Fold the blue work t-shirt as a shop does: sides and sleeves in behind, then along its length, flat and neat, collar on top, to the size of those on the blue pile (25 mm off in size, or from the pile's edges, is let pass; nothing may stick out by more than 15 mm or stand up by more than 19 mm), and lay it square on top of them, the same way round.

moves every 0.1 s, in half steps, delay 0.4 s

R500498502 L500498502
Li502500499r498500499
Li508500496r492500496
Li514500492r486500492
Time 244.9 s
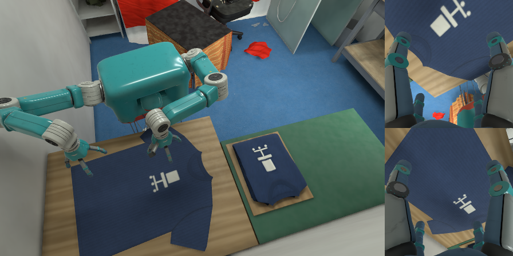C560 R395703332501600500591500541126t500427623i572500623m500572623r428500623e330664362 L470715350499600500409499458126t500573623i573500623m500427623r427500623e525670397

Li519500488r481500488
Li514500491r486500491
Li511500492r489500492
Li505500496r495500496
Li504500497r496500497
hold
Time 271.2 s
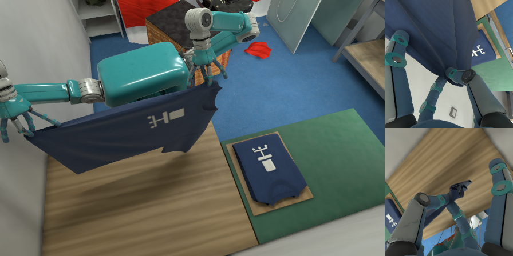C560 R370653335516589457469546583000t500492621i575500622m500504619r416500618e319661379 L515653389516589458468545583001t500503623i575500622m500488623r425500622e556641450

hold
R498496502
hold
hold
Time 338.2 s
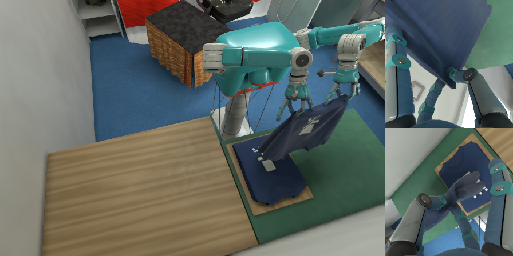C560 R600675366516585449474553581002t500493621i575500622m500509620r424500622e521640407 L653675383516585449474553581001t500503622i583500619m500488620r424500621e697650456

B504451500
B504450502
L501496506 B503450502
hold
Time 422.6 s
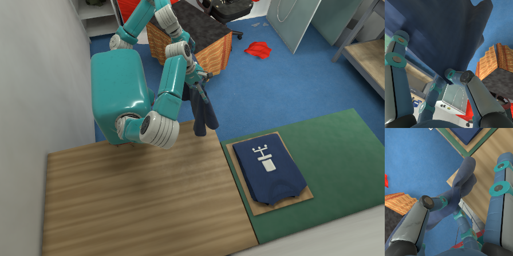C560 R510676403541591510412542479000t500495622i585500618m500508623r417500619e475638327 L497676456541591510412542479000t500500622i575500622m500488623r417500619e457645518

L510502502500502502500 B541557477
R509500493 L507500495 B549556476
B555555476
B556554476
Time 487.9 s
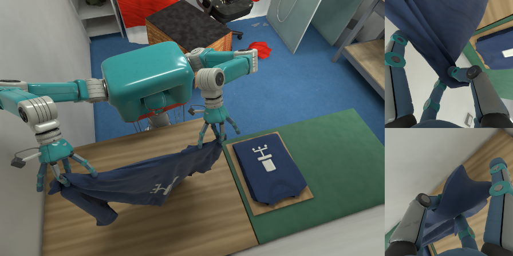C560 R410654295521571433480570568002t500492622i577500622m500507625r425500622e345646369 L525667336518580442465560572000t500507621i576500621m500495625r424500622e555656418

R497474496494500499500 L511454490489504492500
R497478496496500499500 L511458490489504494500
R500482498496500499500 L509464491491504495500
R498484498496500499500 L507470493493504495500
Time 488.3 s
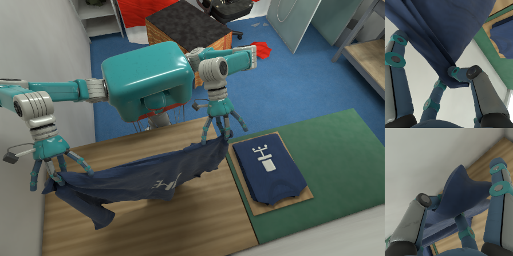C560 R410648294521567429481574564002t500491623i577500622m500507625r425500622e346645369 L528655333521572433473570566000t500507621i576500621m500495625r424500622e553652420

R496486499496502499500 L505474495493502495500
R498488498 L506478497495502497500
R498490500498500500500 L506484499496500499500
R498494500498500500500 L504488499498500498500
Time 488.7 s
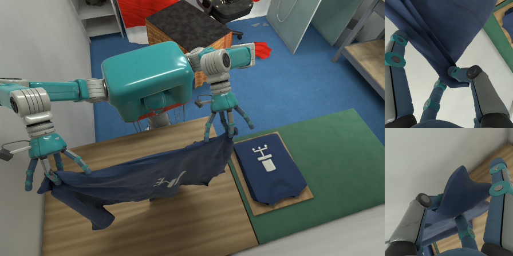C560 R411643293522564426482577561002t500491623i577500622m500507625r425500622e347644369 L530646330522565428479576562000t500507621i576500621m500495625r424500622e551650420

L504492499
hold
hold
hold
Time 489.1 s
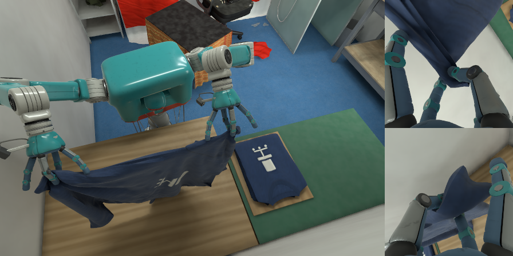C560 R411641293523562425483578560002t500491623i577500622m500507625r425500622e348644369 L531642329522562425482578560000t500507621i576500621m500495625r424500622e550649420

hold
hold
R496498501
hold
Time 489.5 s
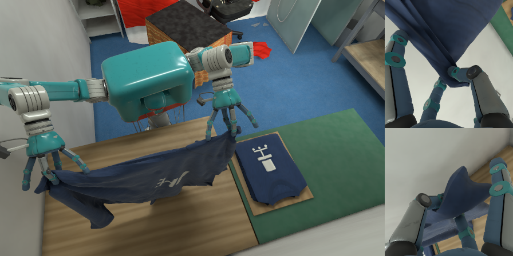C560 R411641293523562425483578560002t500491623i577500622m500507625r425500622e348644369 L531641328522562425483578560000t500507621i576500621m500495625r424500622e549649420

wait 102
R496500499 L500498502498500500500
R493502497 L500496500
R493504495e497500505 L497496496498498500500
R491508493 L493496495496498499500
R491512491 L491496491494500499500
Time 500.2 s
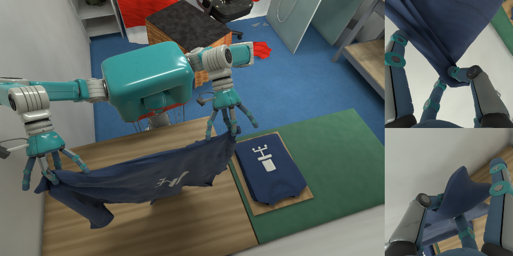C560 R411640293523562425483579559002t500491623i577500622m500507625r425500622e348644369 L531641328522562425483579559000t500507621i576500621m500495625r424500622e549649420

R490516489 L490496487494500499500
R488520486 L487496484493498497500
R485524482 L483494482491498497500
R483526480 L481494481491500497500
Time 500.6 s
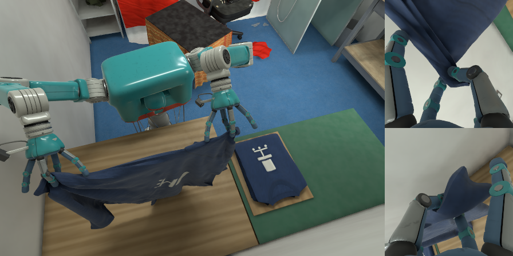C560 R410642291523562425483579559002t500491623i577500622m500507625r425500622e347644370 L530641327523560423483580557000t500507621i576500621m500495625r424500622e548649420

R485528480 L481494479490500498500
R485528480 L481492479490500498500
R483528480 L479492479490500498500
R483528480 L479494479490500498500
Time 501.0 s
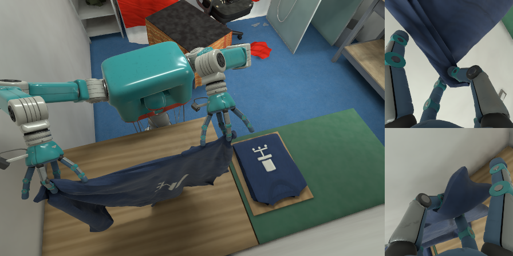C560 R408647288523562425483579559002t500491623i577500622m500507625r425500622e346646369 L526640323524555420484583553000t500507621i576500621m500495625r424500622e546649418

R485530480 L479494479490500498500
R485528480 L480494477490500500500
R485528480 L478492477490500498500
R485528480 L479492479490498498500
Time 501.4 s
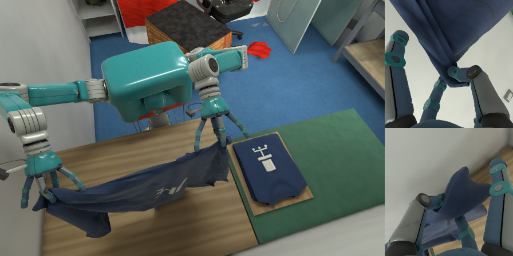C560 R405653283523562425483579559002t500491623i577500622m500507625r425500622e343649367 L522639318525549416487587547000t500507621i576500621m500495625r424500622e543649415

R483530480 L479492479490498498500
R483530480 L479492479490500498500
R485528480 L479492479490500498500
R485528480 L479492479490500498500
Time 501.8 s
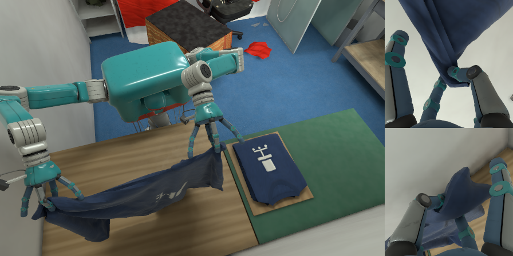C560 R403659278523562425483579559002t500491623i577500622m500507625r425500622e342652366 L517638312526542413488591540000t500507621i576500621m500495625r424500622e539650412

R485528480498500502500e496506499 L479492479490500498500
R483530480 L479490479490500498500
R485528482 L479490479488500498500
R485528482 L479492479490500498500
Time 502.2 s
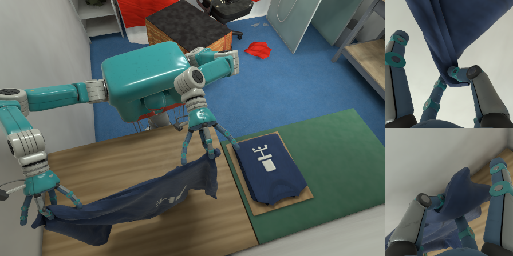C560 R400665274523562425483579559002t500491623i577500622m500507625r425500622e341654365 L513636307527535410490594534000t500507621i576500621m500495625r424500622e534650410

R485526482 L481492481491500497500
R485522484 L483492484492500499500
R488520488 L488492488492500499500
R491516491 L490494489494500499500
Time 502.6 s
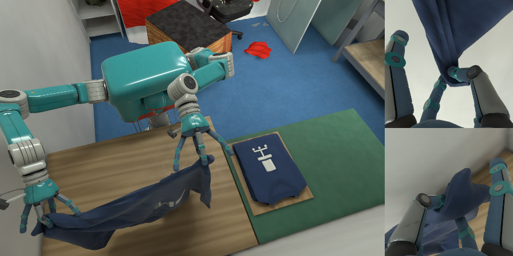C560 R397671269522561424483579559002t500491623i577500622m500507625r425500622e340656364 L508635302528528408492596527000t500507621i576500621m500495625r424500622e529651407

R491512493 L493494493494500501500
R491510495 L495496497496500501500
L498496498
hold
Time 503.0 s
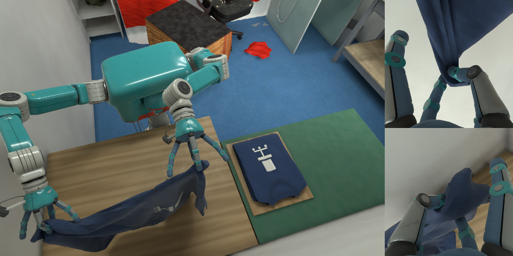C560 R396676266522561424483579559002t500491623i577500622m500507625r425500622e340658363 L505634298528523407494597522000t500507621i576500621m500495625r424500622e524652405

R494502501
hold
hold
hold
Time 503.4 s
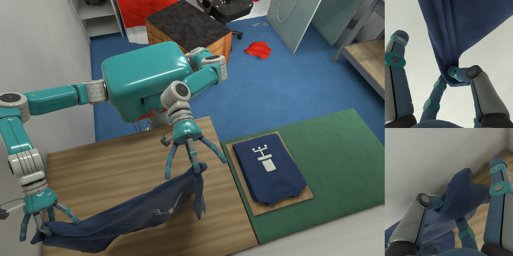C560 R395677265522561424483579559002t500491623i577500622m500507625r425500621e340658362 L504634297528521406494598520000t500507621i576500621m500495625r424500622e522653404

hold
hold
hold
hold
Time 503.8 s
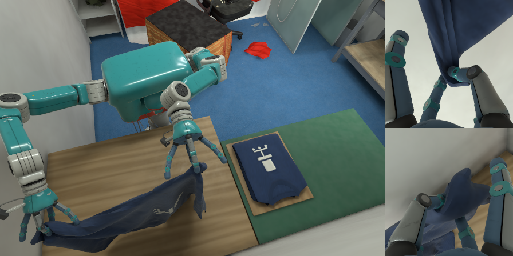C560 R395677265523561424483579559002t500491623i577500622m500507625r425500621e339658362 L504634297528521406494598520000t500507621i576500621m500495625r424500622e521653404

Re497510494
R498500500e494520489
Re494526487
Re494528487
Re494528489
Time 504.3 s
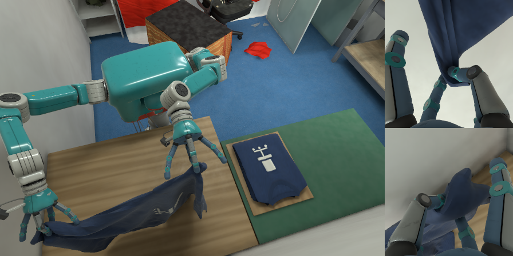C560 R395677265522561424483579559002t500491623i577500622m500507625r425500621e339658362 L504634297528521406494598520000t500507621i576500621m500495625r424500622e521653404

Re494526489
Re496524488
Re496526488
Re498528486
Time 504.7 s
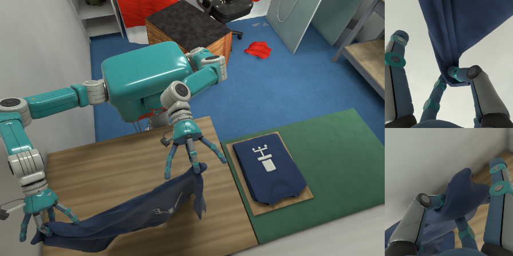C560 R395677265523561424483579559002t500491623i577500622m500507625r425500621e338663360 L504634297528521406494598520000t500507621i576500621m500495625r424500622e521653404

Re500528486
R498500502e500528486
Re502528486
Re502530486
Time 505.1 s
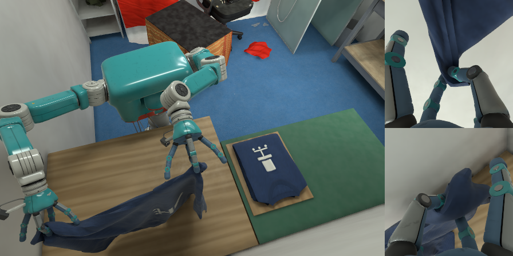C560 R395677265523561424483579559002t500491623i577500622m500507625r425500621e338670356 L504634297528521406494598520000t500507621i576500621m500495625r424500622e521653404

R496500501e506530483
R498498500498500502500e506534483
Re508534483
R498500502e509534482
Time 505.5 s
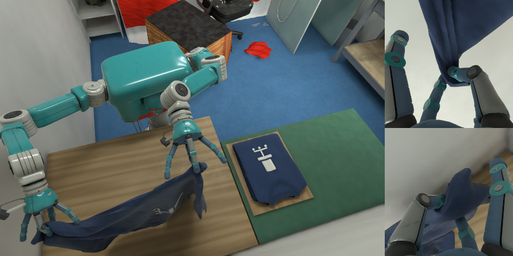C560 R395677265523561424483579559002t500491623i577500622m500507625r425500621e338674354 L504634297528521406494598520000t500507621i576500621m500495625r424500622e521653404

Re511536482
R498500502e519538477
Re519540479
Re519536481
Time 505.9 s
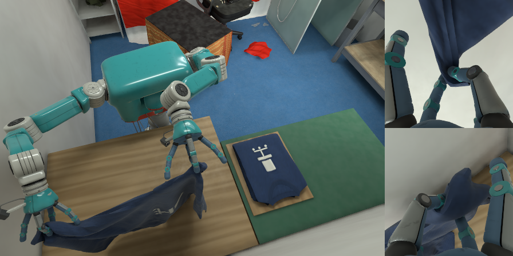C560 R395677265523561424483579559002t500491623i577500622m500507625r425500621e339681350 L504634297528521406494598520000t500507621i576500621m500495625r424500622e521653404

L501498504
R497502505500500502500 L501500506
R495504509 L501504510502500502500
R496508513502500502500 L500506512
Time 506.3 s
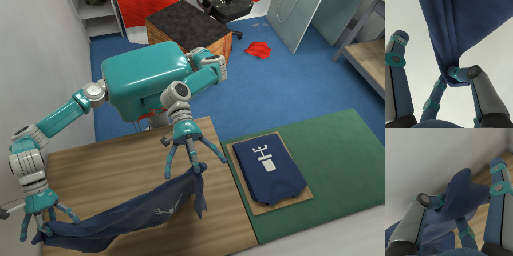C560 R395678265523561424483579559002t500491623i577500622m500507625r425500621e343689346 L504634297528521406494598520000t500507621i576500621m500495625r424500622e521653404

R494512515 L498510516504498501500
R493516519503500504500 L497514519507498503500
R491520524505500503500 L493516523509500503500
R490522526505500503500 L494520527509500505500
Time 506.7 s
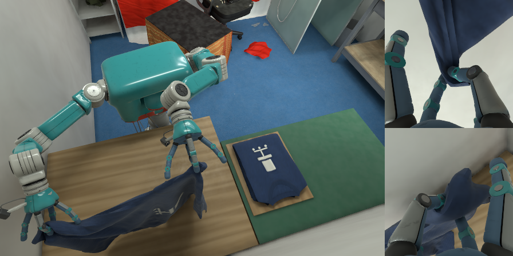C560 R394678265523562424483579559002t500491623i577500622m500507625r425500621e344692345 L504635298528522406494598521000t500507621i576500621m500495625r424500622e523653404

R488526530505500503500 L494524529511500504500
R489530532507500503500 L495526533513498504500
R489530534507500503500 L493528533513498504500
R489530534507500503500e476510518 L491528534513500504500
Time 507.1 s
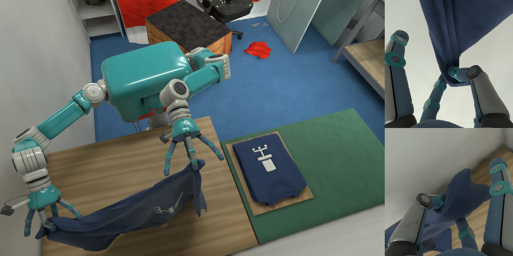C560 R394682269522564426482577561002t500491623i577500622m500507625r425500621e341693347 L502638301528526408493597525000t500507621i576500621m500495625r424500622e525652405

R487532534507500503500e480510515 L491528536513500504500
R487532534507500505500e477506520 L491528536513500506500
R487532534507500503500 L493528533511498506500
R489532534509500503500 L493530533513498504500
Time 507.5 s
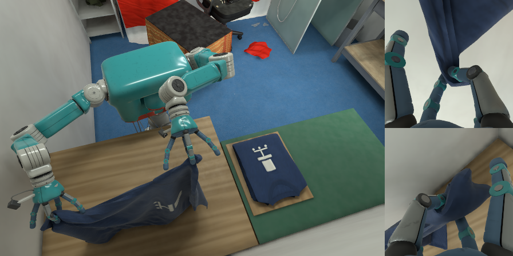C560 R392688275521567429481574564002t500491623i577500622m500507625r425500621e335694351 L501644307527535410490594533000t500507621i576500621m500495625r424500622e530651407

R489530534509500503500 L491528534513500504500
R489532534507500503500 L491528534513500504500
R489532536507500503500 L493530535513498504500
R489532534507500505500 L491528536513498504500
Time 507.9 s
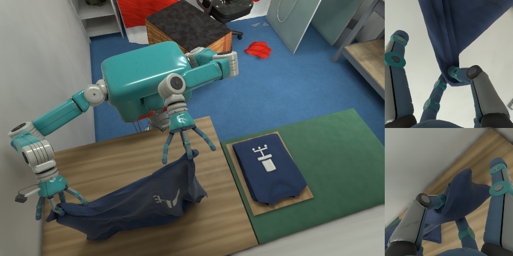C560 R389695282520571432480571568002t500492622i577500622m500507625r425500621e330696355 L498651314526543414487590541000t500507621i576500621m500495625r424500622e533651408

R489530534507500505500 L491528534513500506500
R489530534507500503500 L493528533513500506500
R489532534507500503500 L491530536513500504500
R487532534507500503500 L491530536513500504500
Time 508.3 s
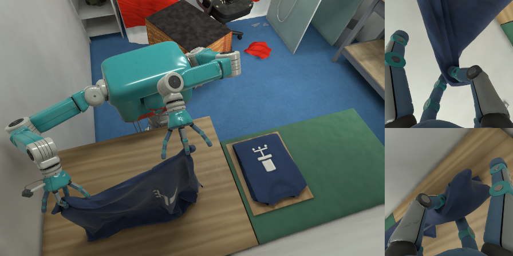C560 R387702289519574436479567571002t500492622i577500622m500507625r425500621e325696361 L496658321525552418485586550000t500507621i576500621m500495625r424500622e536651409

R489532536507500503500 L491528534513498504500
R489532536509500503500e485496524 L493528533515498504500
R489532534509500505500 L491530534513500504500
R489532534507500505500 L491530534513500504500
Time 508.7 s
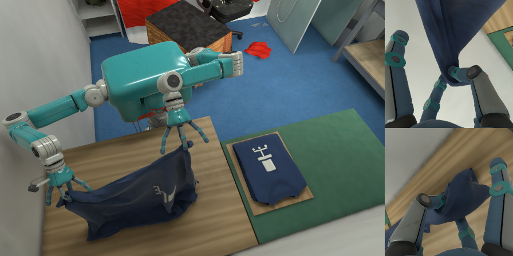C560 R385709296518577439478563574001t500492622i577500622m500507625r425500621e320694367 L494665328523560423483580557000t500507621i576500621m500495625r424500622e538652410

R489530534509500503500 L491528534513498504500
R489532534510500502500 L491528534513498504500
R489532534511500504500 L491530534513500504500
R489532534509500505500 L493530533513500504500
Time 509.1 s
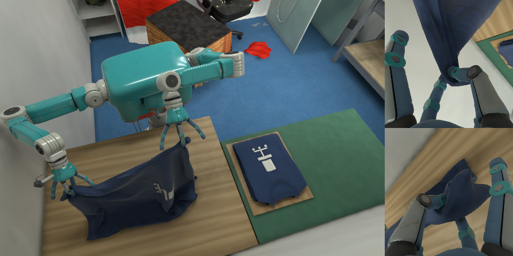C560 R383716303517581444477559578001t500492622i577500622m500507625r425500621e317692372 L492672335521567429481574565000t500507621i576500621m500495625r424500622e540653410

R489532536509500505500 L493530535511498504500
R489532534511500504500 L489530536511498504500
R489530534511500504500 L491530534513500504500
R489530534511500504500 L493530533513500504500
